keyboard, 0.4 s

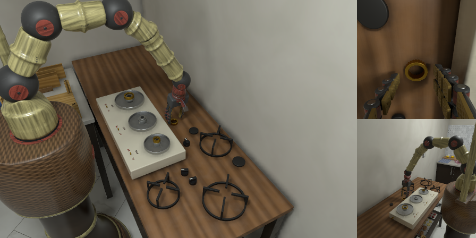R -29 956 1121, -13 96 24, -90 -1 -45, 58. Base. Camera 1008, -1 66 76, 100 1 0

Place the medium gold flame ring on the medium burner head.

> f16
